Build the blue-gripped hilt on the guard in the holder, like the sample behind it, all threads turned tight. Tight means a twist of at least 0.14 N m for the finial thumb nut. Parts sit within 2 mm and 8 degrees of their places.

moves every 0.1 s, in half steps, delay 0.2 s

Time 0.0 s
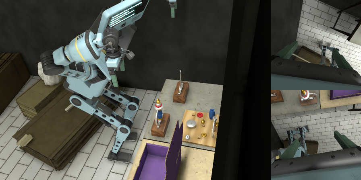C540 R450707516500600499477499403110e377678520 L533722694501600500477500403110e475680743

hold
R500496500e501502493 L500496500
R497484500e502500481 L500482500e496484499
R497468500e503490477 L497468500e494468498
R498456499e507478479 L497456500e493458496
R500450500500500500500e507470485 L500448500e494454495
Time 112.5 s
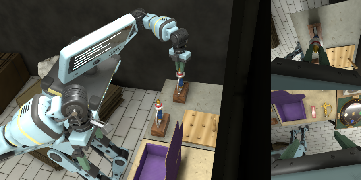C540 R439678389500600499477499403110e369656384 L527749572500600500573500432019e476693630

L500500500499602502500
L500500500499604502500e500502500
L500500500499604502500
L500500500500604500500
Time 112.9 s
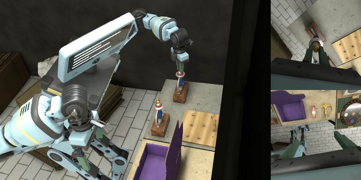C540 R439678389500600499477499403110e369656384 L527749572500600500521500402019e477694630

L500500500500606500500e499500502
L500500500499604502500
L500500500499604502500
L500500500499604502500
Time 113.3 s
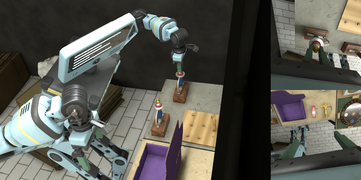C540 R439678389500600499477499403110e369656384 L527749572500600500446500416019e477694630

L499502502499604502500e500502500
L499502502499604502500
L499502502499604502500
L500502500499606502500e501500498
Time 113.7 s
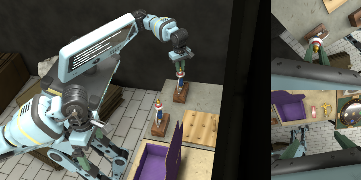C540 R439678389500600499477499403110e369656384 L527749572501600500402500478019e477695631

L500502500500606503500
L500502500502604501500
L499502502499604502500
L499500502499606502500e500502500
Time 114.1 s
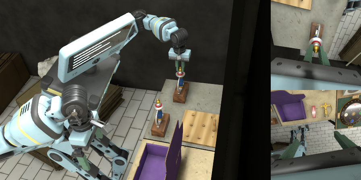C540 R439678389500600499477499403110e369655384 L527749572500600500416500554019e477696630

L499500502500604500500
L500500500500606500500e503500497
L500500500502606501500
L500500500502606501500e501498498
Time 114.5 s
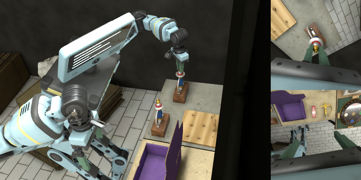C540 R439678389500600499477499403110e369656384 L527749572501600500478500598019e477696631

L500500500499606502500
L500500500499596502500
L500500500499560502500
hold
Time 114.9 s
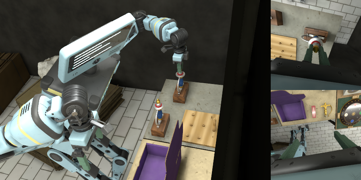C540 R439678389500600499477499403110e369656384 L527749572500600500553500585019e477697630

L500500500500504500500
hold
hold
L500500500500500500510
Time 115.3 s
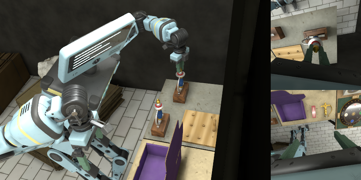C540 R439678389500600499477499403110e369656384 L527749572500600500568500573019e477697631

L500500500500500500507
hold
hold
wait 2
L500500500500492500500
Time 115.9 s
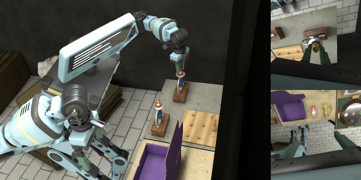C540 R439678389500600499477499403110e369656384 L527749572500600500568500573026e477697631

L500500500500456500500e497492500
L500500500500418500500
L500500500500398500500
L500500500500394500500
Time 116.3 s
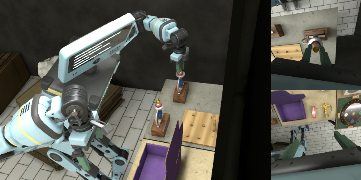C540 R439678389500600499477499403110e369656384 L527749572500600500542500591026e477696630

L499500502500396500500e498492499
L499500502501396498500
L500500500501396498500
L500500500500396500500
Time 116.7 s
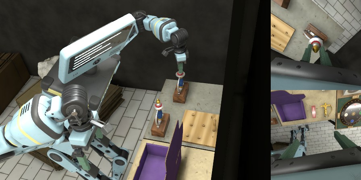C540 R439678389500600499477499403110e369656384 L527749573500600500474500597026e477696631

L500500500500396500500
L500500500500394500500e503494497
L500500500500394500500
L501500498500396500500
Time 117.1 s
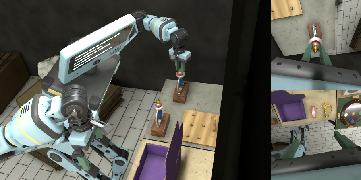C540 R439678389500600499477499403110e369656384 L527749572500600500414500550026e477696631

L500504500502396501500e503498497
L500498500501396498500
L500498500501394498500e497492500
L500500500500396500500
